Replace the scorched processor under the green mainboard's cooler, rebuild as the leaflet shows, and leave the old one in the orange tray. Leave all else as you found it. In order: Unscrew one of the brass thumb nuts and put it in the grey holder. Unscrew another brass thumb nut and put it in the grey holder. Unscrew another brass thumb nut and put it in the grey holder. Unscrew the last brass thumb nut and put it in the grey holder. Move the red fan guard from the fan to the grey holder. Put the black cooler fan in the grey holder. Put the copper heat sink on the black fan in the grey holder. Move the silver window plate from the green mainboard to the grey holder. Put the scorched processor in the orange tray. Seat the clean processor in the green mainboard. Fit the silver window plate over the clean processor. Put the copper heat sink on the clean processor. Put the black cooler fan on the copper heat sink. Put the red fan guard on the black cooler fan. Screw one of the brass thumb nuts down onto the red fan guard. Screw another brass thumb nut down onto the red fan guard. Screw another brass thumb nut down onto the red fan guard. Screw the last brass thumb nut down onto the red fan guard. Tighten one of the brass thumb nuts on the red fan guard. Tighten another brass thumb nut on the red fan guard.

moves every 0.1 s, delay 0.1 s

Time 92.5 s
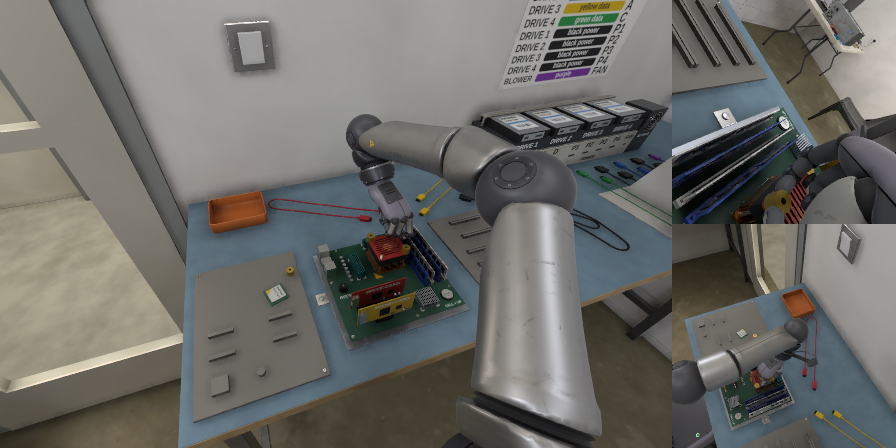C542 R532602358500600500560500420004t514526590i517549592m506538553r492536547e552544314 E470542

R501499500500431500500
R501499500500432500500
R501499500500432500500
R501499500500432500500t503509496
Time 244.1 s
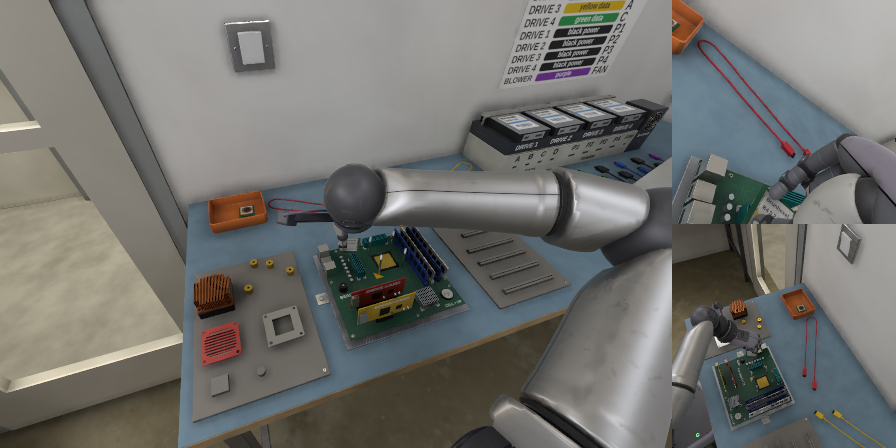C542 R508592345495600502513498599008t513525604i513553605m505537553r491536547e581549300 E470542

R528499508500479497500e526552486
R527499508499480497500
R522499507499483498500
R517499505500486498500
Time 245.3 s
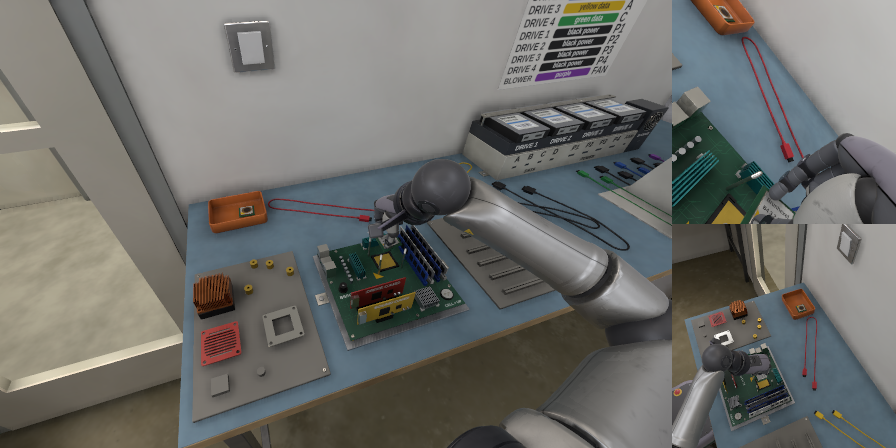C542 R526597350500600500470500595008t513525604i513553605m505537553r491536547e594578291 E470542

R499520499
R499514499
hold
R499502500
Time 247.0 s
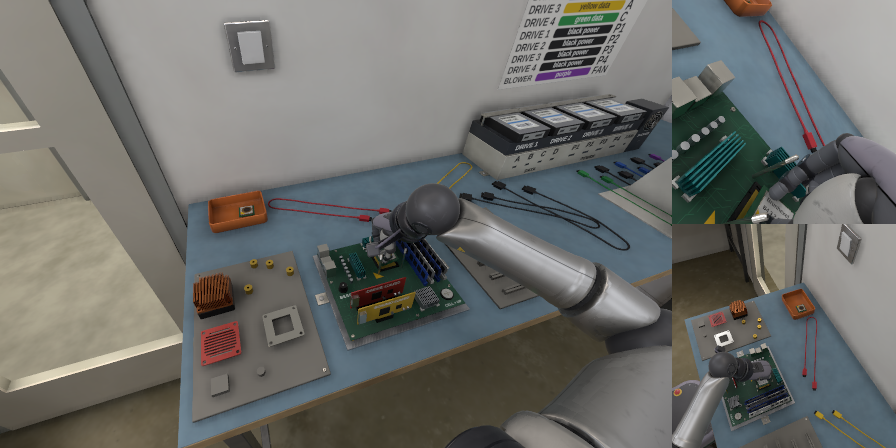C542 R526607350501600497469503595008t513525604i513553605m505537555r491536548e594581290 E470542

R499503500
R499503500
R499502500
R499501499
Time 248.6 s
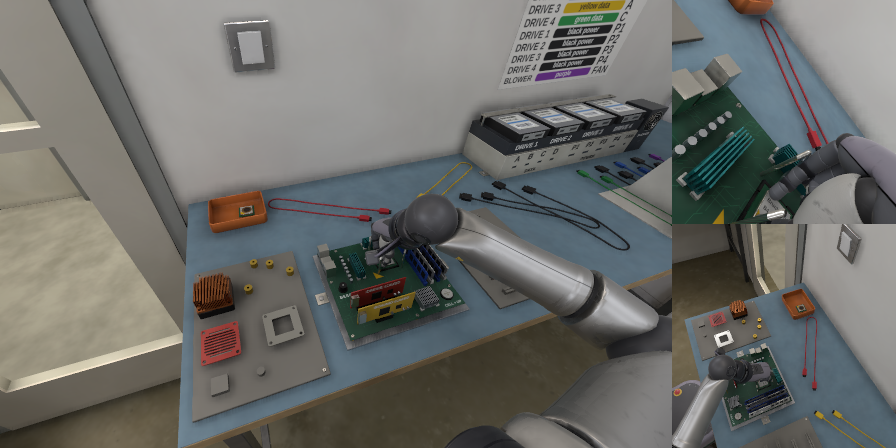C542 R525610350500600500469500595008t513525604i513553605m505537555r491536548e595583289 E470542

hold
R499500499t501505499i501495499
R499499499500499500500t500502499i500498499m500500502r500499502
R499498500t500497500i500503500m500501503r500498505
R499495500t500493500i500507500m500500504r500498506
R499488500t500493501r500500505
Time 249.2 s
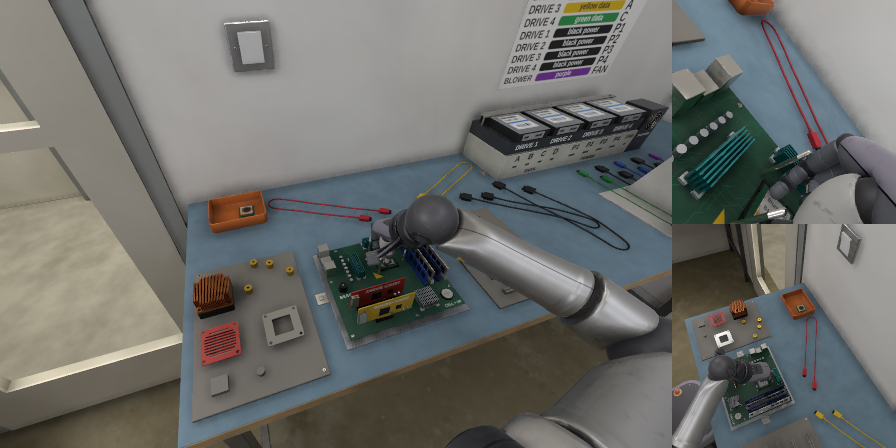C542 R525610350500600500468500595010t513524604i513555605m505538557r491534551e595583288 E470542

R500482499m500500503r500500503
R500475499500501500500
R499470499m500500502
R499471500
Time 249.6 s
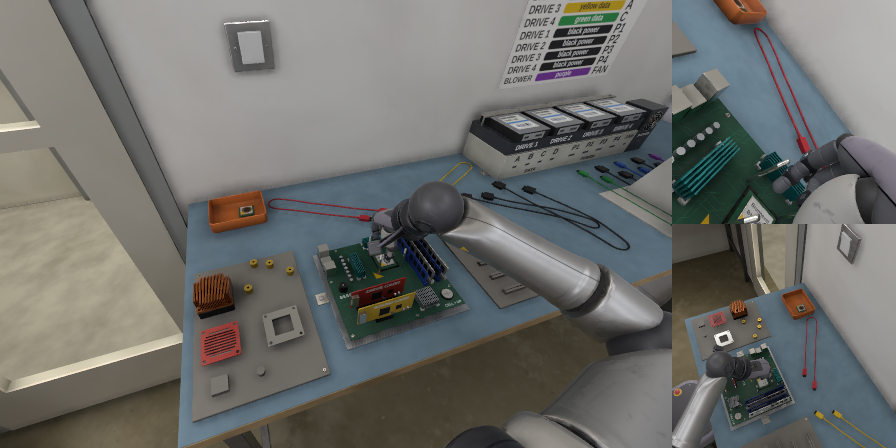C542 R525603350500600500469500595018t513518605i513561605m505537560r491534555e594581289 E470542

R499477500m500500501
R499486500m500500501
hold
hold
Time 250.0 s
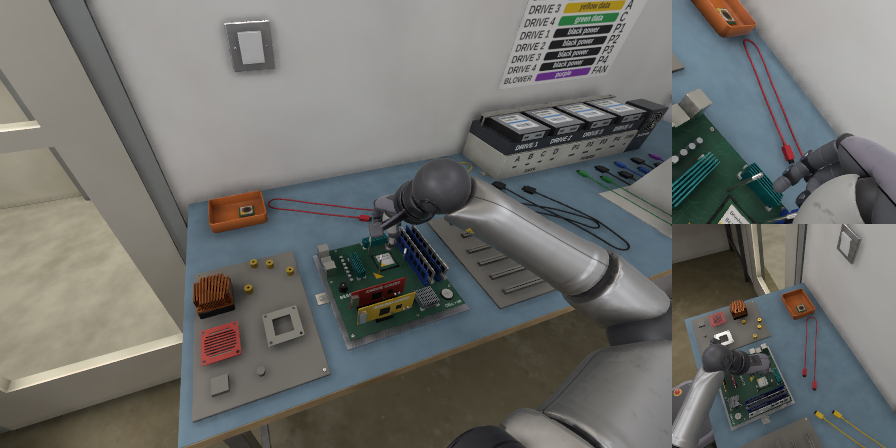C542 R525596350500600500469500595018t513518605i513561605m505537561r491534555e594578291 E470542

Rm500499501
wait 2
Rt500499500i500501501m500500501
Rt500493501i500508502m500500508r500499504
Rt500483501i501517501m499512529r500501521
Rt500476499i503523499m498537540r498523542
Rt500479497i503519497m498549531r498546542
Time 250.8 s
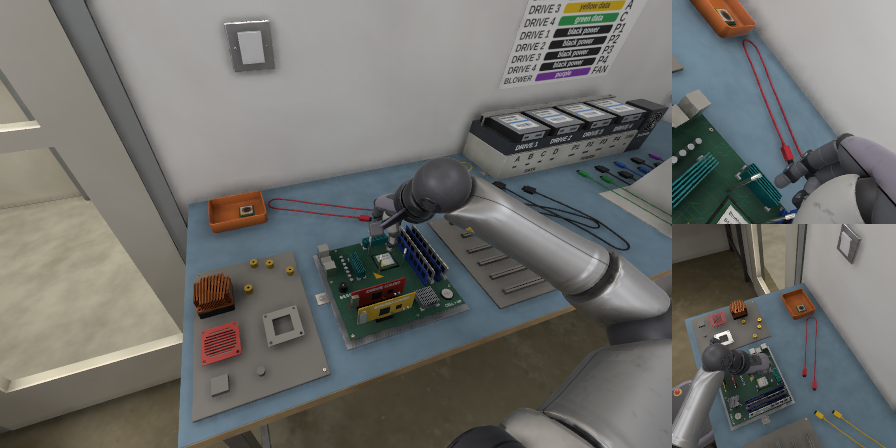C542 R525596350500600500469500595030t512511606i513570607m505537574r492532563e593577291 E470542

Ri504511497m500536513r498553523
Ri502505499m500520501r500532505
Rm500510500r500516498
Rr500507499
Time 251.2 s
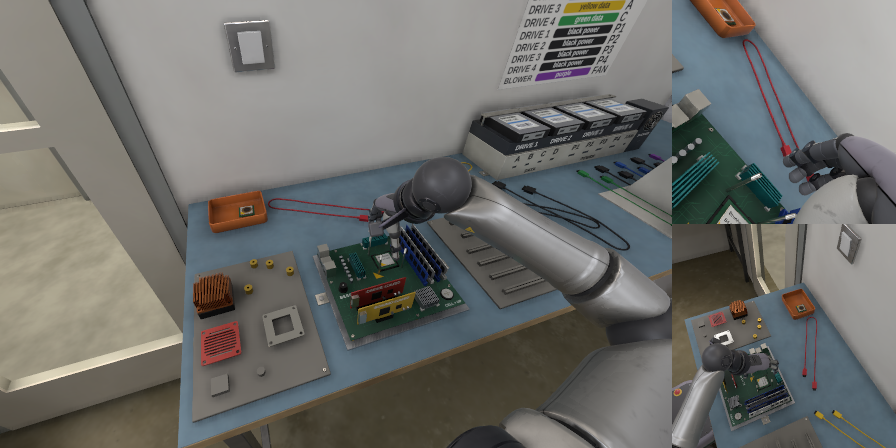C542 R525596350500600500469500595080t512491603i517588604m503583605r489583604e593577291 E470542

Rm500503500
R499498499t500513502i500489502m500491500r500493499
R497496498500502500500t500518502i500485502m500488500r500488500
R496494497500505500500t500515501i500487501m500489500r500489499
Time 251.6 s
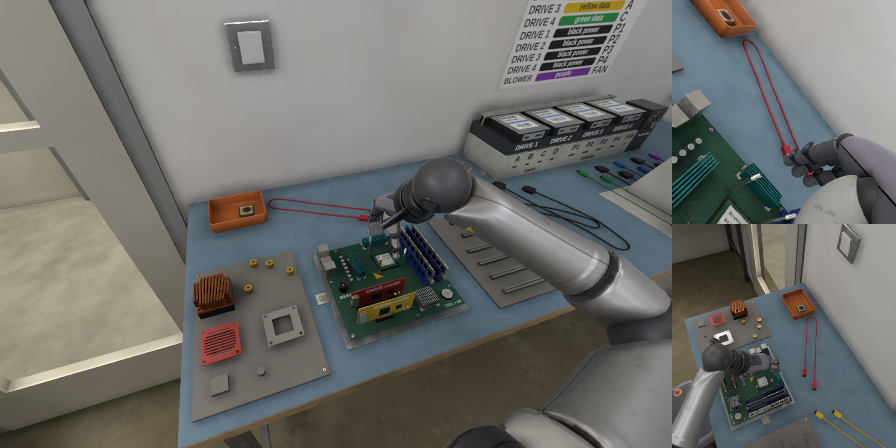C542 R525595350500600500469500595080t512492603i517587605m503587605r489588603e593577291 E470542

R494496496500510500500t500504500i500491500m500489500r500490500
R491498493500519500500t500503500i500499500m500495500r500495500
R485499488500531499500i500498500m500495500r500495500
R478499483500543500500t500503500i500502500m500500499r500498500
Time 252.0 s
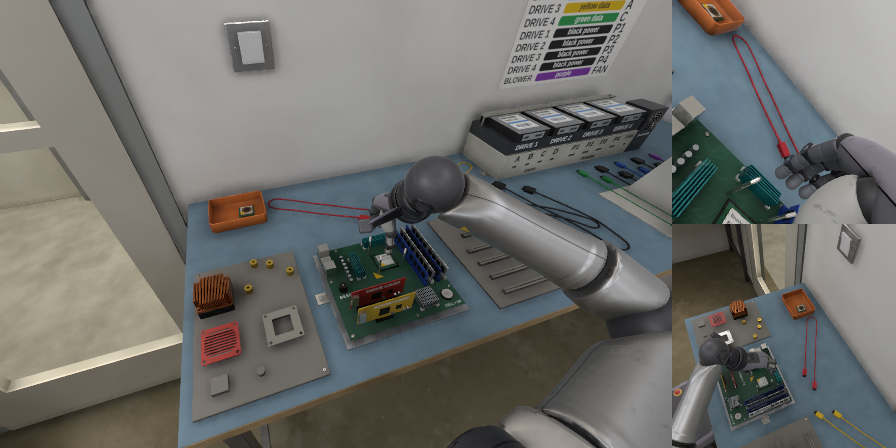C542 R524594349500600500480500598054t512506605i517573606m503573606r489574602e592574293 E470542

R472499479500554500500t500507500i500499500m500499500
R469500477500562500500t500500499i500499499m500499500
R468500476500565499500e426428527
R467500476500566499500t500497500i500499500e418429514
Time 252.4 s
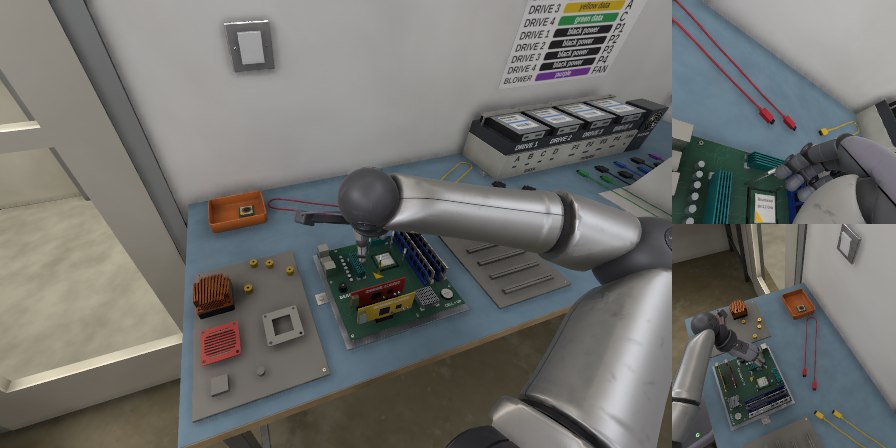C542 R515594342500600499540501592049t512511605i517572606m503572605r489572602e580553303 E470542

R468499475501566499500e414432498
R469497475502566500500e418446490
R469497475502566500500e431469493
R468499475501566500500
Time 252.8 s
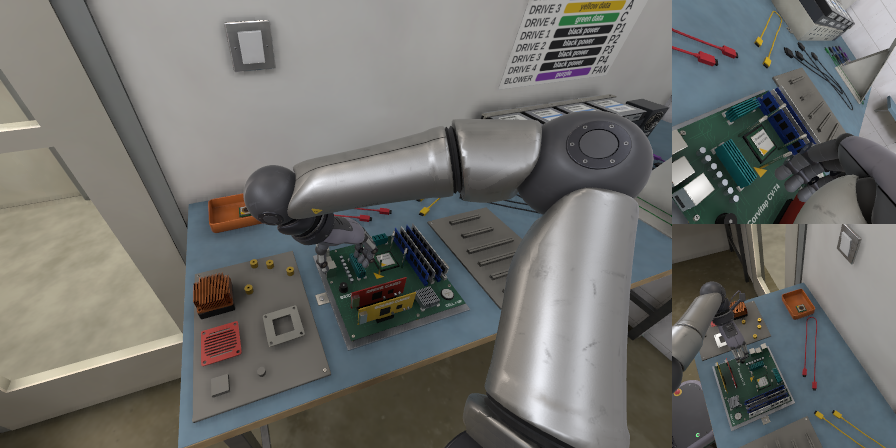C542 R504594334501600499594500534051t512508605i517571606m503571605r489572602e550529305 E470542

R468500475500566500500
R468500475499566501500
R470500476499566501500e486507506
R472503477500562501500e496507506
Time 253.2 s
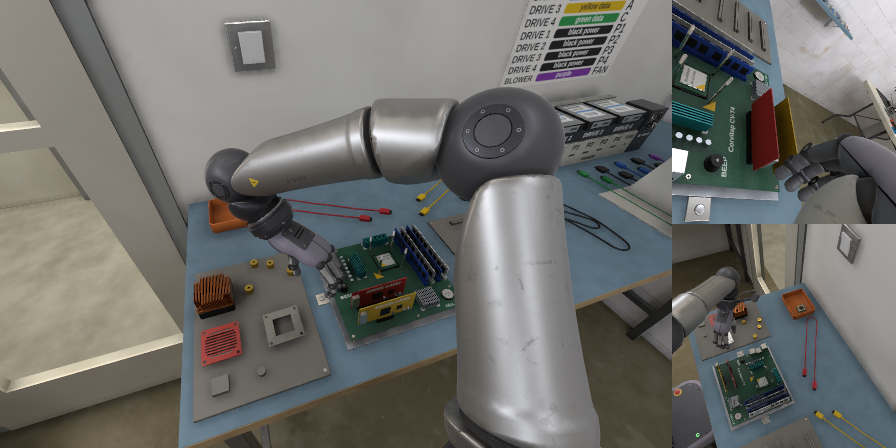C542 R493594325500600501589500455051t512508605i517571606m503571605r489572602e534527305 E470542

R475510480500555500500e507513511
R481516484499542500500e513518515
R488521489499524501500e513522517
R494520494e509519514
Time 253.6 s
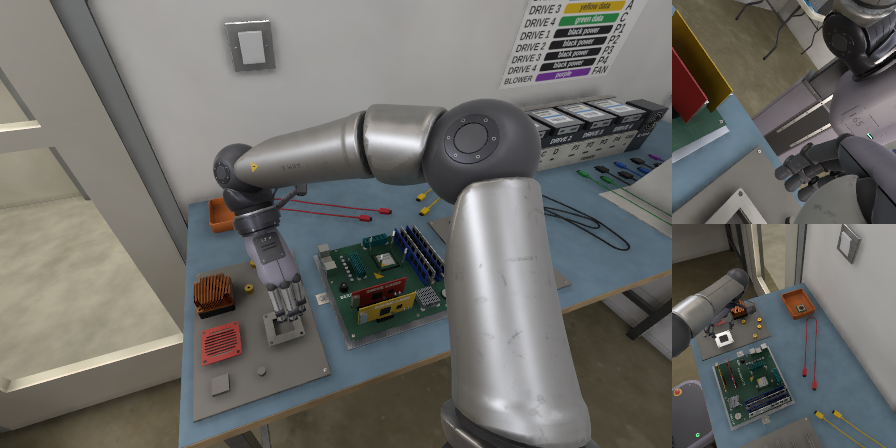C542 R484597318501600501540500408051t512508605i517571606m503571605r489572602e534531308 E470542

R497512497500502501500
hold
hold
R500500499
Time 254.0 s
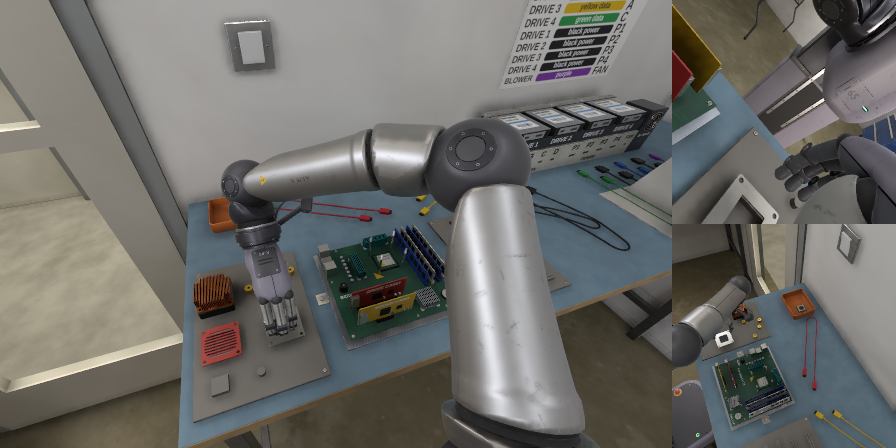C542 R483602317500600500532500405051t512508605i517571606m503571605r489572602e536535312 E470542

hold
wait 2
R501507499500499500500e502507504
R501516499500498500500e503514508
R501521499e502515509
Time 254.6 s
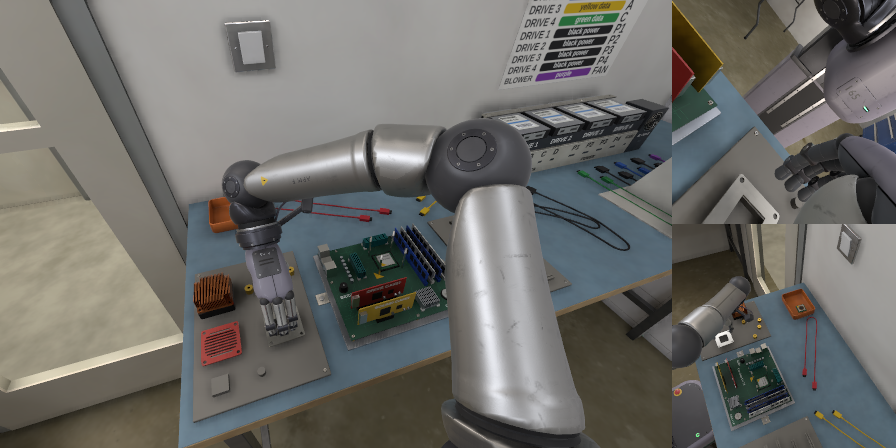C542 R483603317500600500532500405051t512508605i517571606m503571605r489572602e536536312 E470542

R501521499e500512507
R500516498
R500511498
R499505499
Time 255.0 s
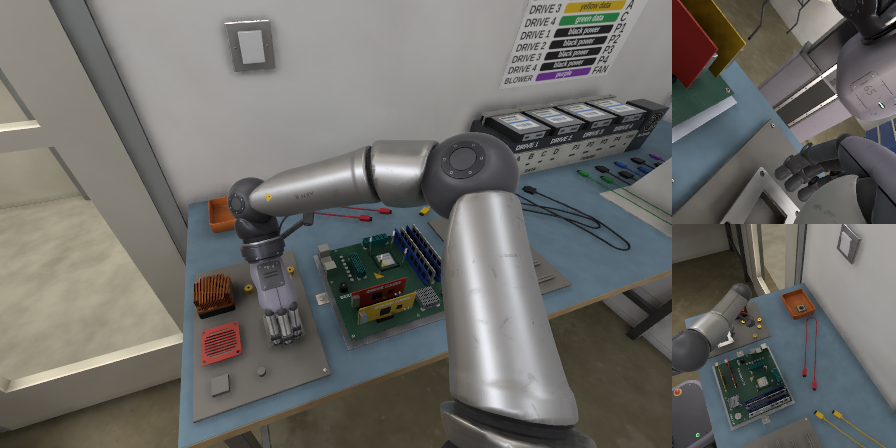C542 R483610317500600500534500406051t512508605i517571606m503571605r489572602e536540315 E470542

hold
hold
Rt500504500i500497499m500496500r500496500
Rt500505500m500495500r500495500
Ri500496500r500495500
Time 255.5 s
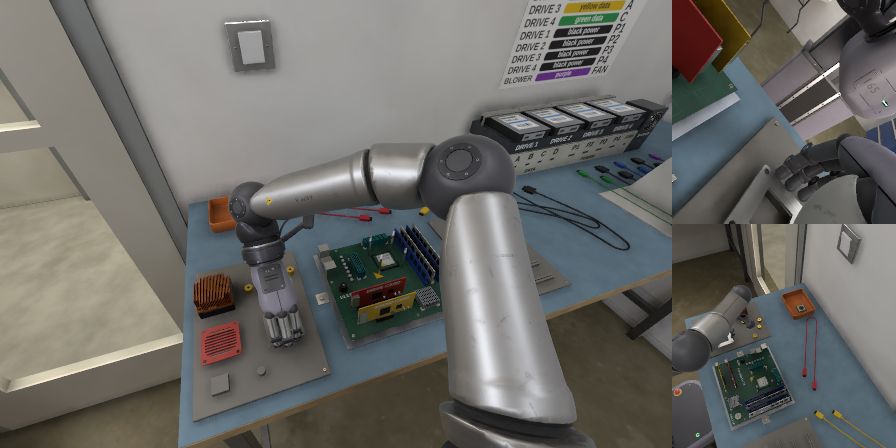C542 R483611317500600500534500406050t512508605i517571606m503571605r489571602e536541315 E470542

Rt500504500i500495500m500495500r500495500
Rt500504500i500495500m500495500r500495500
Rt500499500i500495500m500500501r500495500
Rt500502500i500499500m500499500r500498500
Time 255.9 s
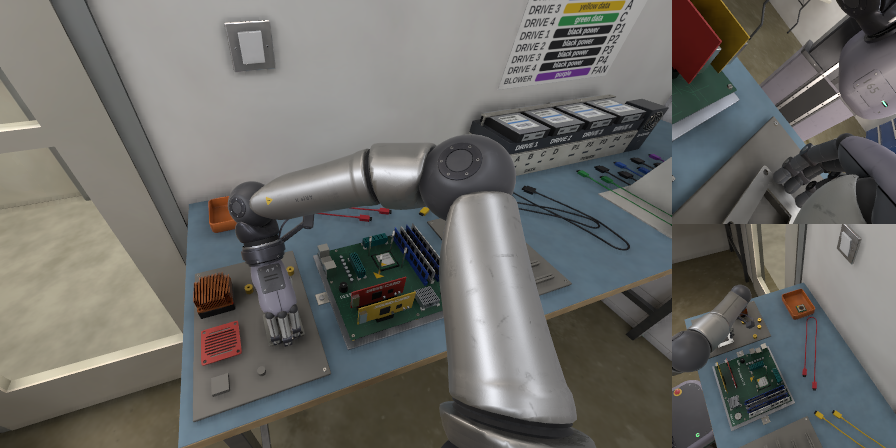C542 R483611317500600500534500406045t512510605i517567605m503569605r489564602e536541315 E470542

Rt501508499i500496499m500498499
Rt501514498i500493499m500496499
R500502500t501515498i500492499
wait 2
R500501500
hold
R499500500
R499499500
R499497499
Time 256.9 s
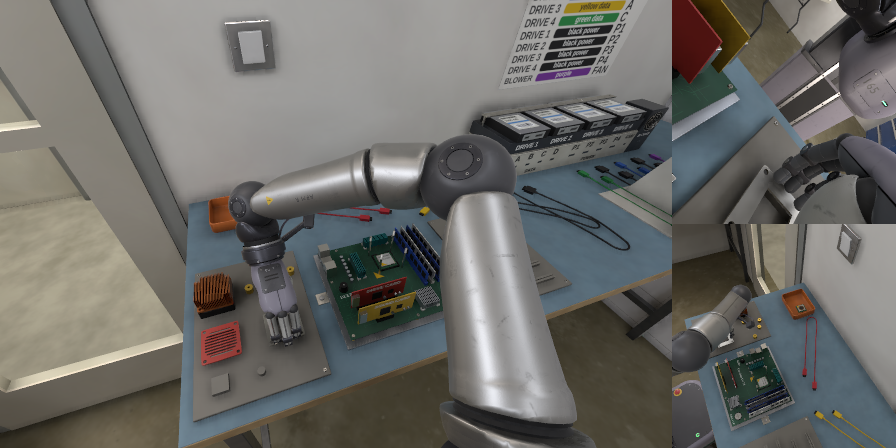C542 R483611317500600500533500406045t512511604i517567605m503570605r489562602e536541315 E470542

R500494499
R500487499
R500479499
R501467500
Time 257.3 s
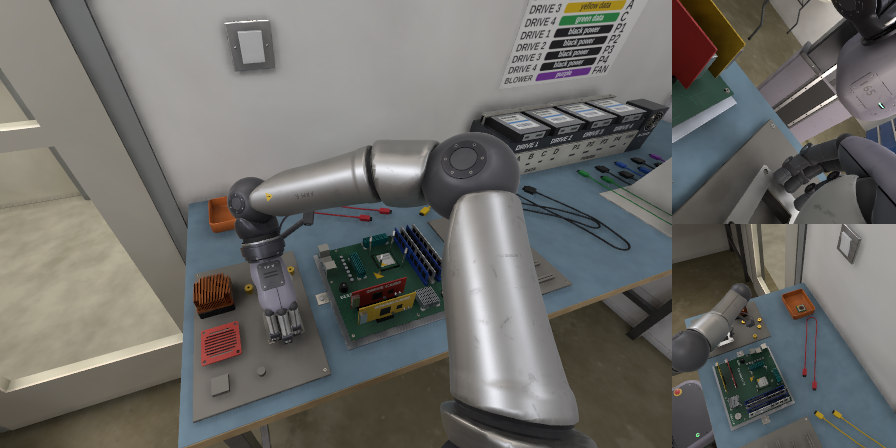C542 R483609317500600500534500406045t512511604i517567605m503570605r489562602e537540314 E470542

R506458504
R520462514
R535473525
R546486533
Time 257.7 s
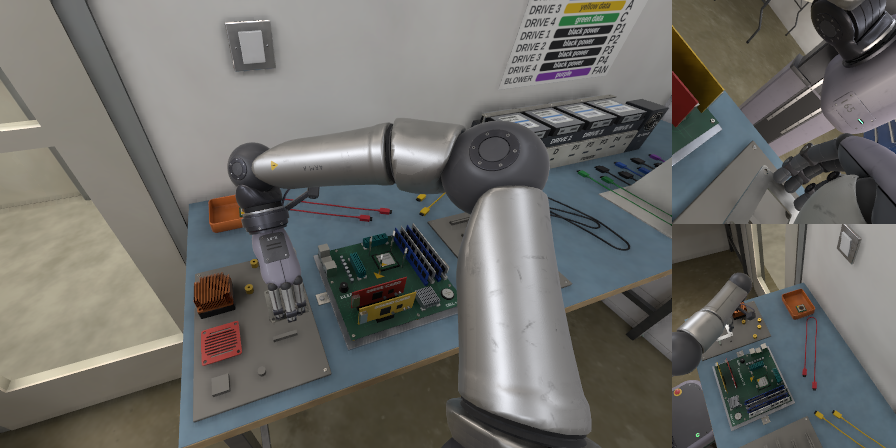C542 R487596320500600500534500406045t512511604i517567605m503570605r489562602e540536312 E470542

R550494536500501500500
R551497537
R552499537
R552498537
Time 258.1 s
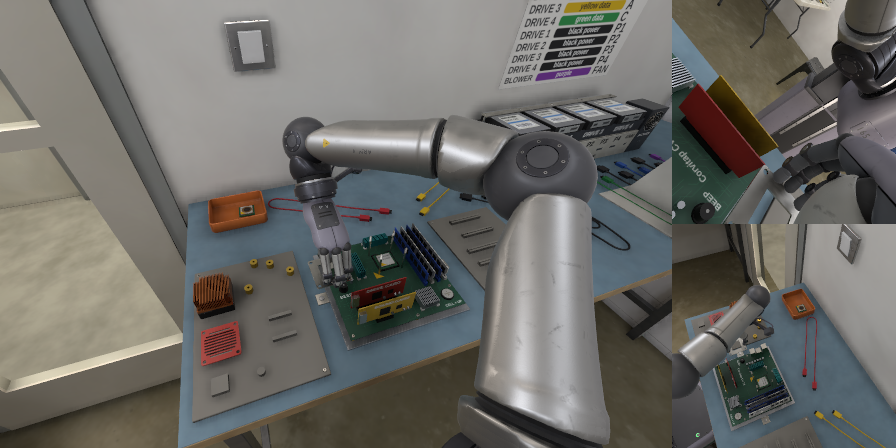C542 R505593333499600500533500406045t512511604i517567605m503570605r489562602e551538311 E470542

R551499537500501499500
R546499534e510505499
R540499529e501498499
R530499521501500499500e498495498
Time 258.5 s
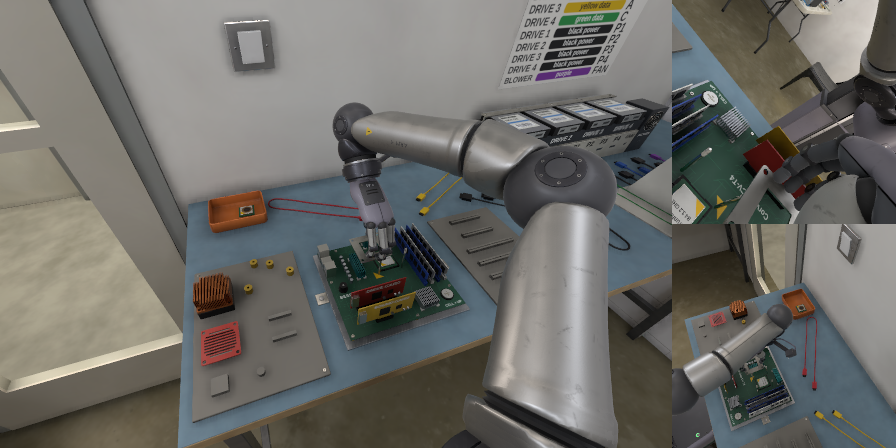C542 R523593346499600499532499405045t512511604i517567605m503570605r489562602e558542311 E470542

R520500514e496496499
R511504508
R505507504
R502507501
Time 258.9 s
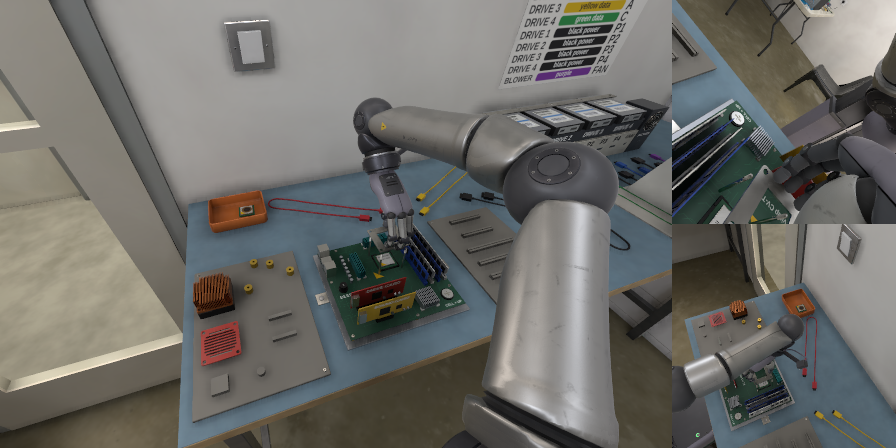C542 R530594351500600500532500405045t512511604i517567605m503570605r489562602e557541311 E470542

hold
hold
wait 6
R499500499
R499502499500501500500
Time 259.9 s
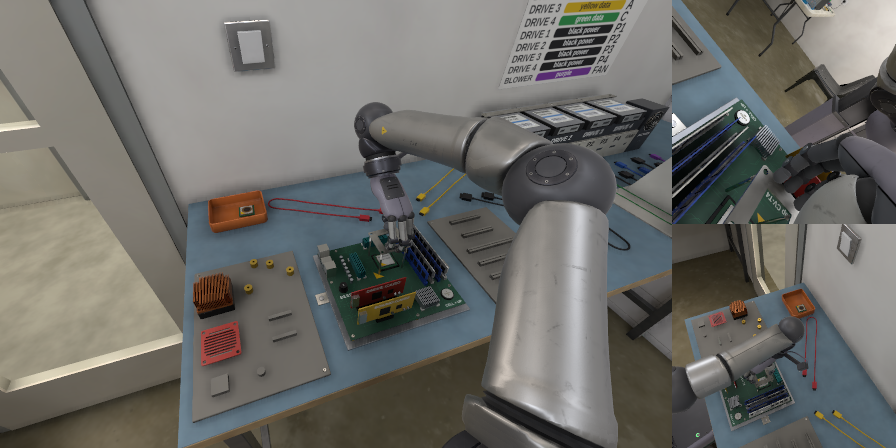C542 R530595351500600500532500405045t512511604i517567605m503570605r489562602e557541311 E470542

R500504499499501500500
R500506499
R500506499
R499506499
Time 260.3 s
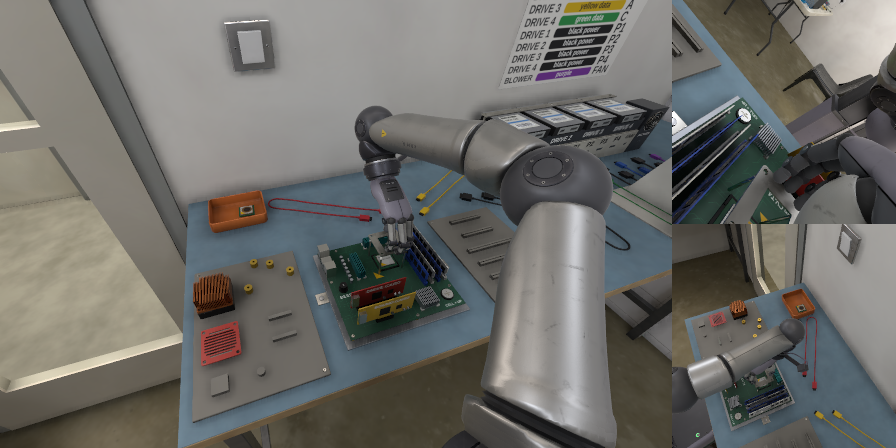C542 R530597351500600499531499405045t512511604i517567605m503570605r489562602e557542311 E470542

R499506499
R499506499
R500506499
R500506499
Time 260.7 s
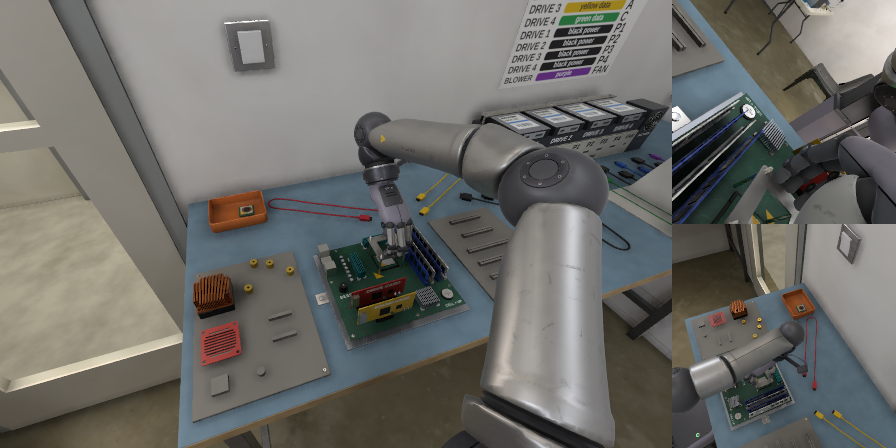C542 R530600351500600499531499405045t512511604i517567605m503570605r489562602e557543312 E470542

R500506499
R499506499
R499506499
R500506499
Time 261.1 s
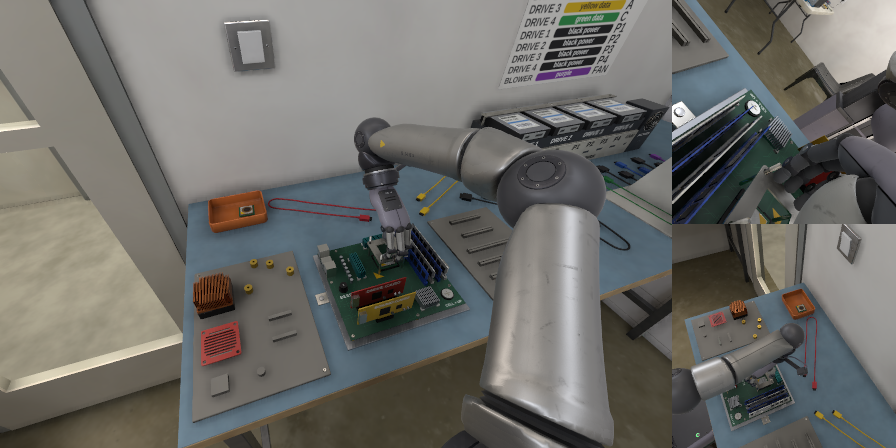C542 R530602351500600499531499405045t512511604i517567605m503570605r489562602e557544312 E470542

R500506499
R500506499
R499506499
R499506499
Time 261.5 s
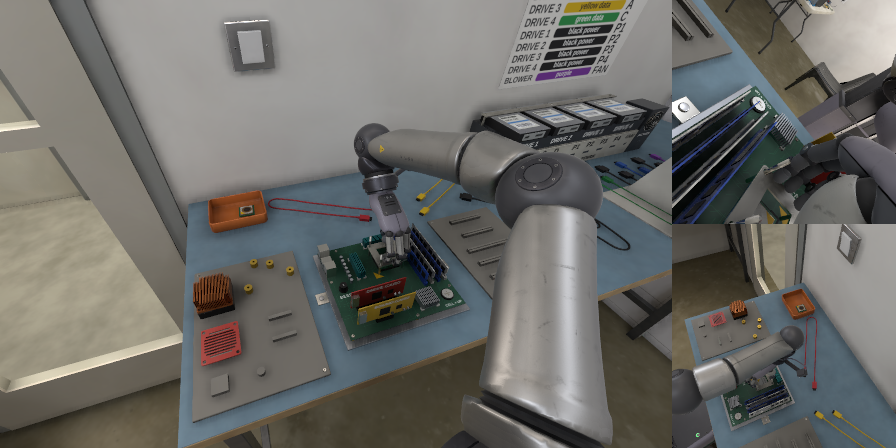C542 R530605351500600499531499405045t512511604i517567605m503570605r489562602e557544313 E470542

R500506499
R500505499
R500505499
R499506499
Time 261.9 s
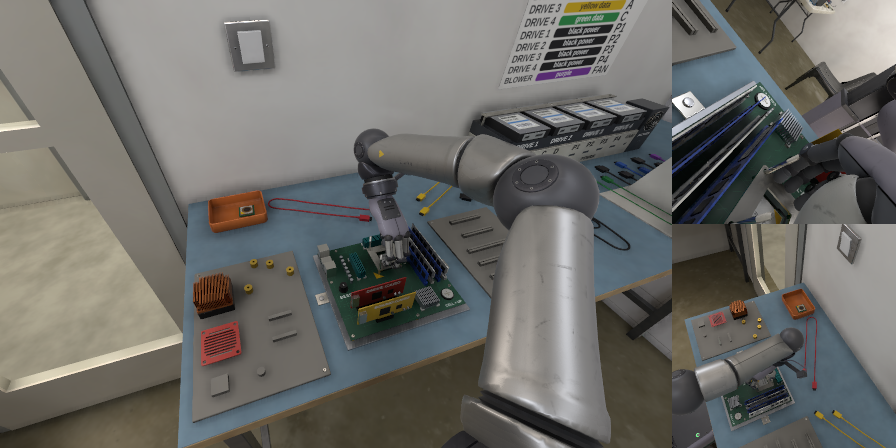C542 R530607351500600499531499405045t512511604i517567605m503570605r489562602e557545313 E470542

R499506499
R499506499
R500505499
hold
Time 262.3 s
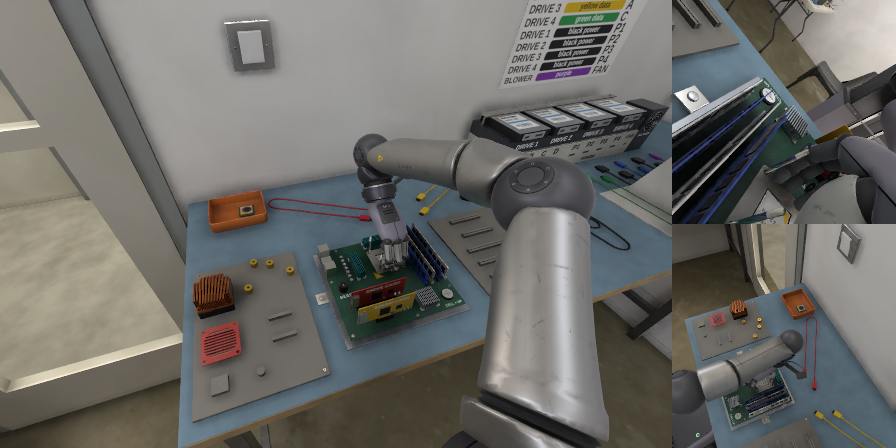C542 R530610352500600499531499405045t512511604i517567605m503570605r489562602e557546313 E470542

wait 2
R500500499t501513499i500493500r500501500
R499499499t501505500i500499500m500499500r500506500
R499497499t501496500i500505500m500503500r500511500
R499493499t501493500i500507500m500505500r500511500
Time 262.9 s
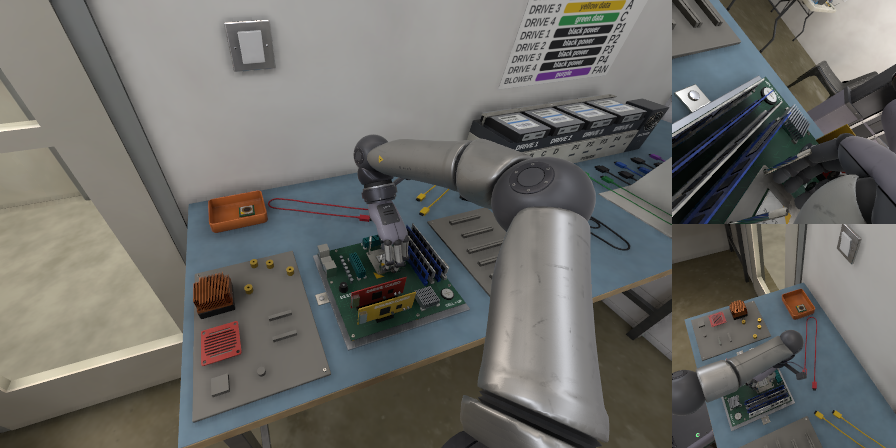C542 R530610352500600499531499405045t512511605i517568605m503570605r489566602e557546314 E470542

R500485499t500491500i500507500m500505500
R500477499t500495500
R500469499i500501500m500501500
R499465499
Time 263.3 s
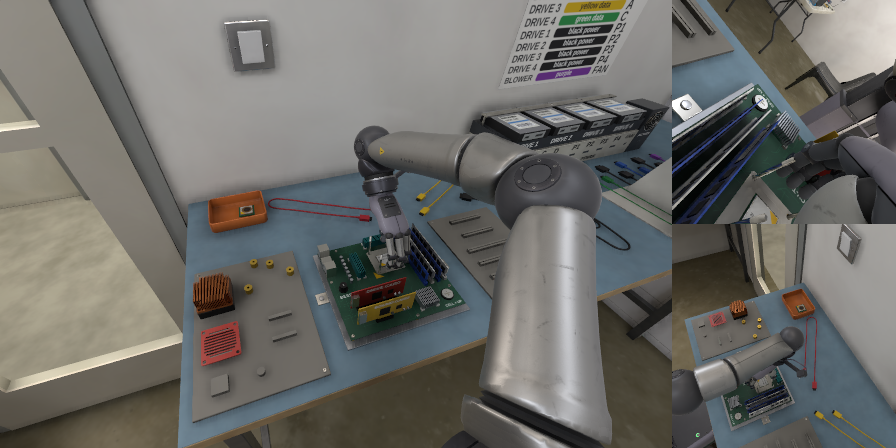C542 R530604351500600499531499405058t512504605i518575605m503575605r489575602e557545313 E470542

R498469499
R497477498
R496486498500496500500
R494493498500491500500
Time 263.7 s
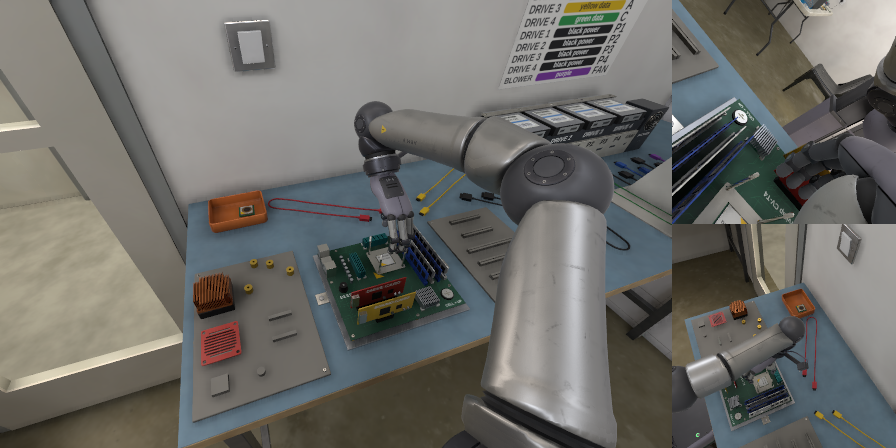C542 R530594351500600499531499405058t513504605i518575605m503575605r489575602e557541311 E470542

R491497497500484500500e491492499
R486499495500477500500e484486497
R477499493501465500500e475477493
R469499491501454500500e468471488
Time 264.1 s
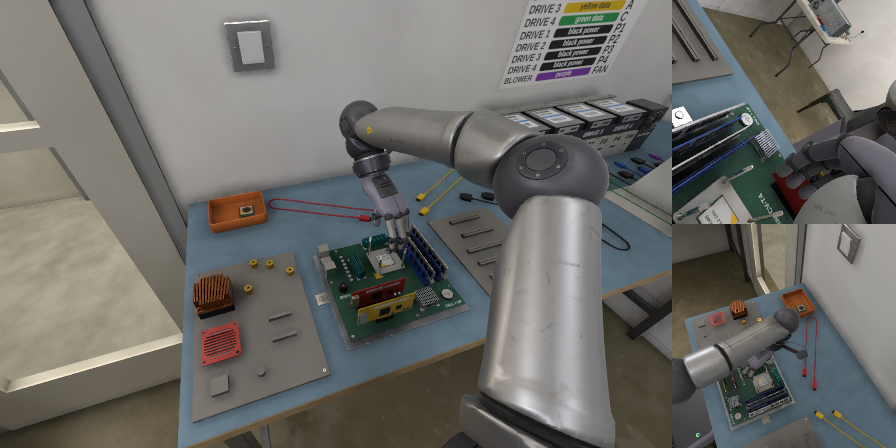C542 R526594350500600499551499414058t513504605i518575605m503575605r489575602e554539311 E470542

R464499489501445500500e470473487
R461499488500440500500e477478487
R457499487500438500500
R451500486500438500500
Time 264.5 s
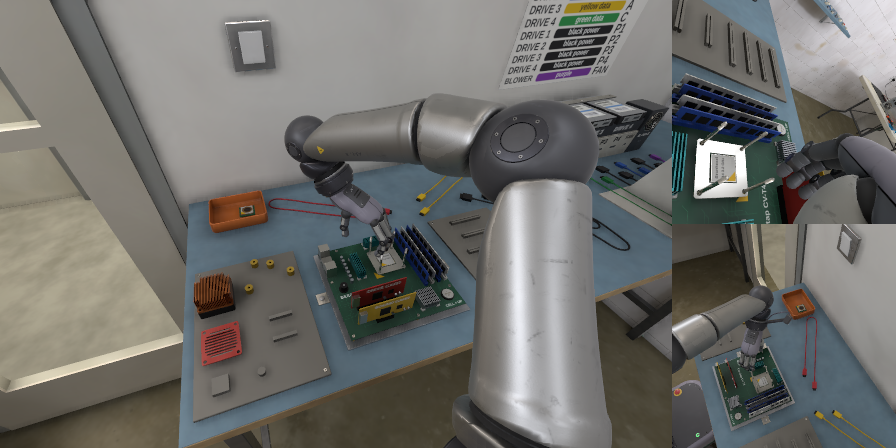C542 R514594347500600500594500465058t513504605i518575605m503575605r489575602e544530307 E470542

R445500484500440500500
R441501483500442500500
R439501483500444501500
R438501483500444501500
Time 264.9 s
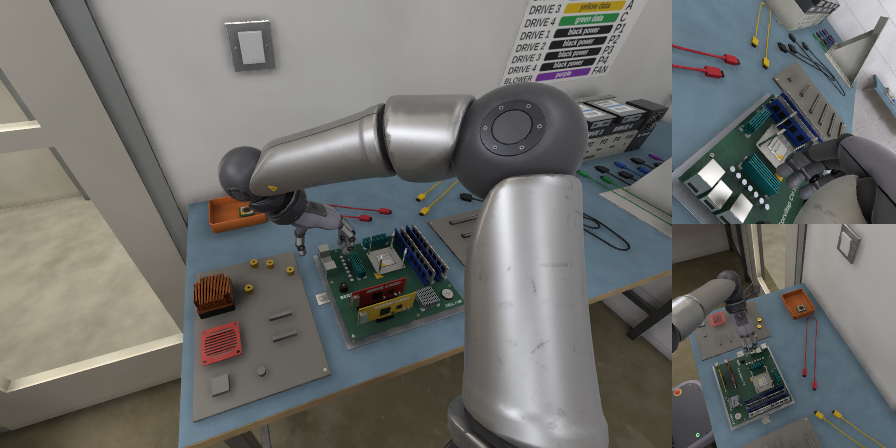C542 R494594342501600500593499538058t513504605i518575605m503575605r489575602e537525304 E470542

R438501483500443501500
R438501483500442500500
R439501482500442501500
R439501483500442501500
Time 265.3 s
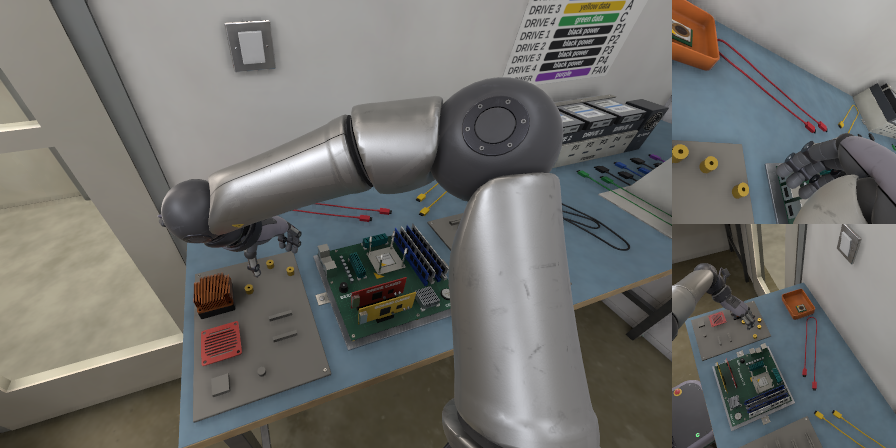C542 R472595336501600500545500589058t513504605i518575605m503575605r489575602e532524303 E470542

R444501484500446501500
R450501487500451501500
R463501490500462501500
R475500494500473501500
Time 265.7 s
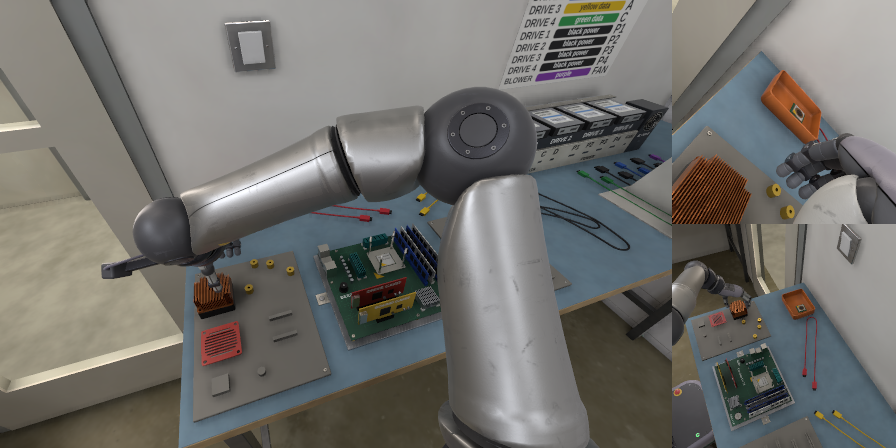C542 R453596331501600500481500598058t513504605i518575605m503575605r489575602e529526304 E470542

R486503496499485501500
R491506498
R495506498
hold
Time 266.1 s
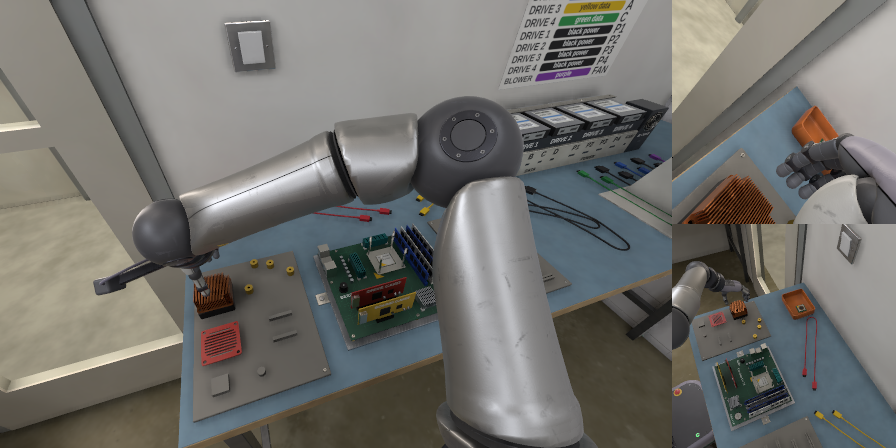C542 R448597329500600500463500593058t513504605i518575605m503575605r489575602e529529306 E470542

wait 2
R500500500
hold
R500500500
R501500500
hold
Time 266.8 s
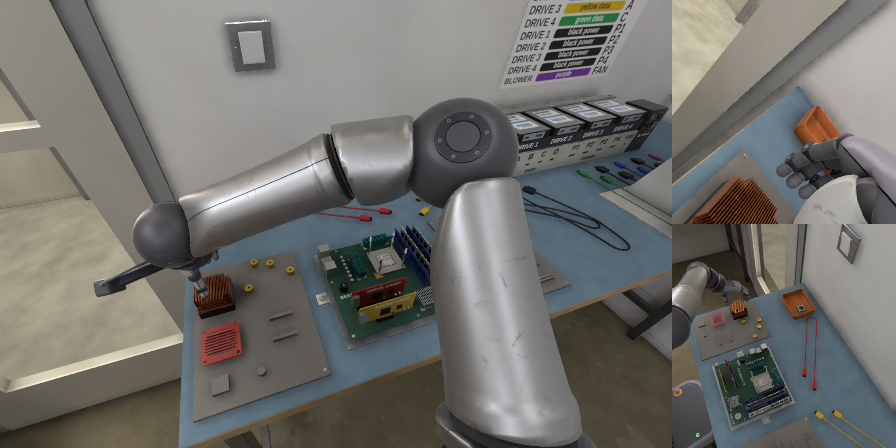C542 R447598330500600500464500593058t513504605i518575605m503575605r489575602e528529307 E470542

hold
hold
R499506499t500495500i500505500m500505500r500505500
R499512498t500493500i500507500m500507500r500507500
R499517498
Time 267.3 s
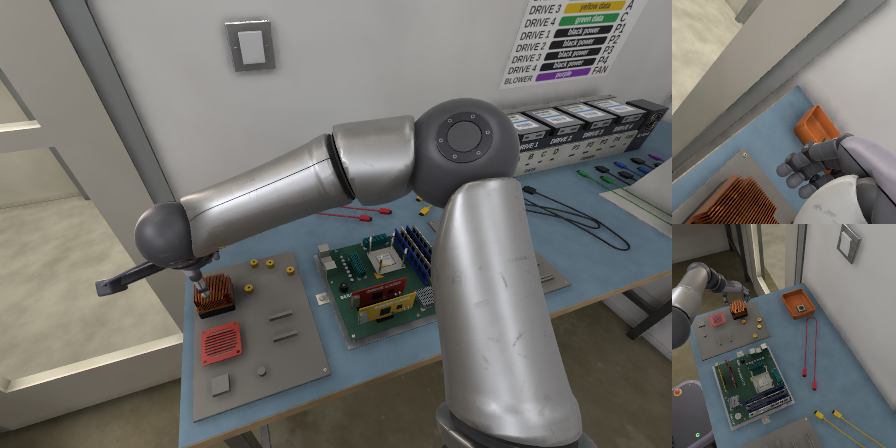C542 R448598330500600500464500593061t513503605i518576605m503576605r489576602e528529307 E470542

R499518499
R499517499
R499515499
R500510499
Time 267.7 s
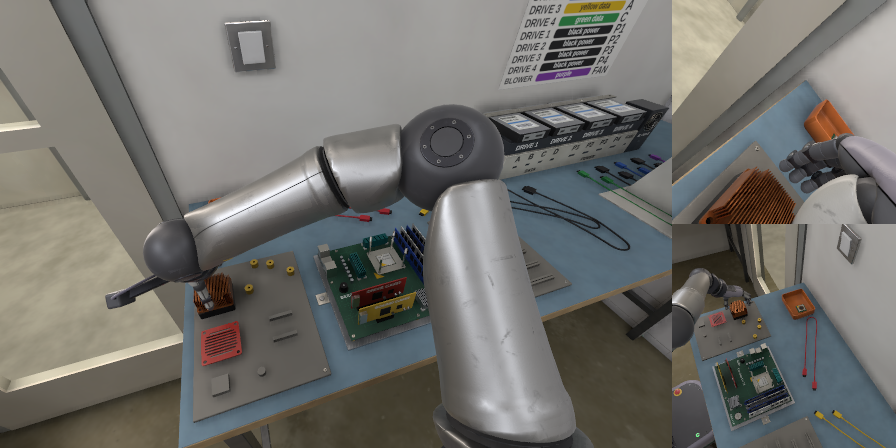C542 R447604330500600500464500593072t513497605i518581605m503582605r489582602e526531308 E470542

hold
R500500499
hold
hold
hold
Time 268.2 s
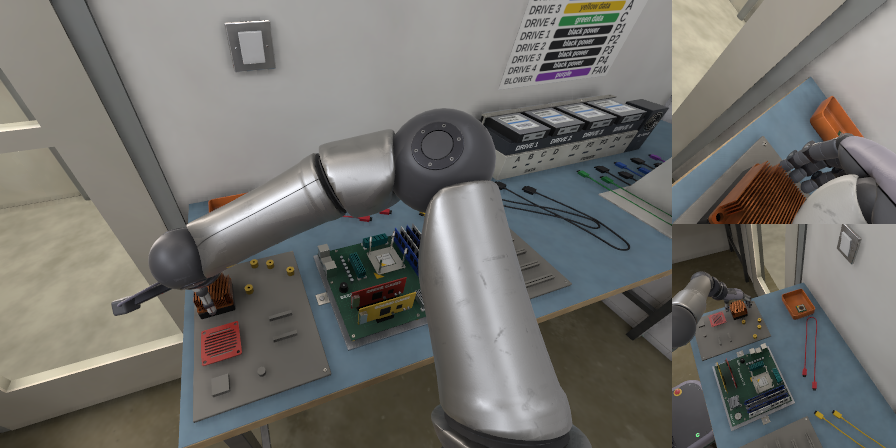C542 R447607330500600500464500593072t512497605i518581605m503582605r489582602e526532309 E470542

hold
R499499499
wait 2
Rt500504500i500495500m500495500r500496500
R500499499
Rt500504500i500495500m500495500r500495500
Rt500504500i500495500m500495500r500495500
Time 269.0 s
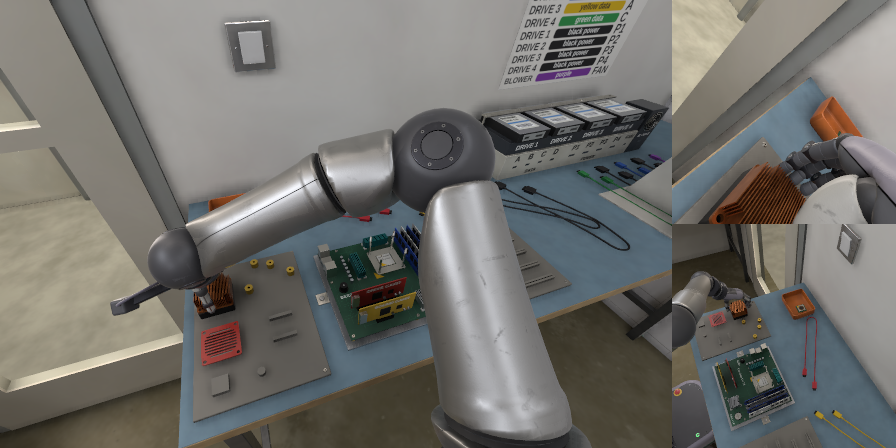C542 R447607329500600500464500593064t513500605i518577605m503577605r489578602e526532309 E470542

Rt500504500i500495500m500495500r500495500
Rt500504500i500501500m500495500r500495500
Rt500504500i500501500m500495500r500495500
Rt500505500i500496500m500499500r500495500
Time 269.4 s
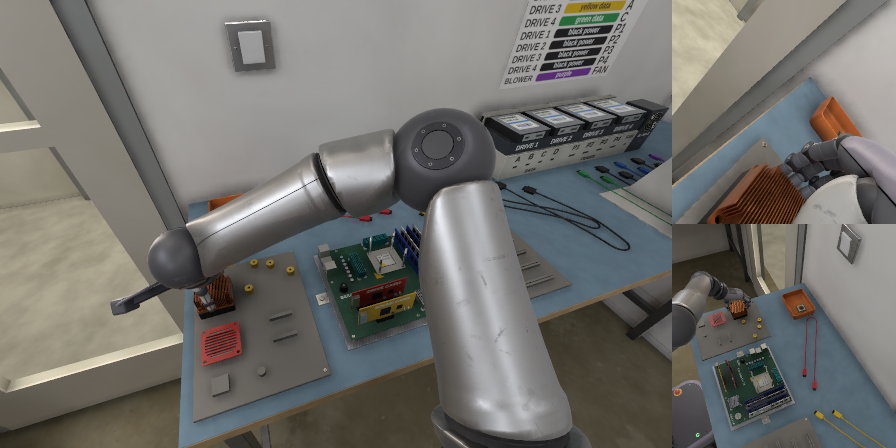C542 R447607329500600500464500593058t513503605i518575605m503573605r489573602e526532308 E470542

Rt500517500i500489500m500496500r500498500
Rt501528497i500484499m500493499r501497500
Rt501530496i500484499m500492499r501496500
Ri500483498m500491498
Rt501529495
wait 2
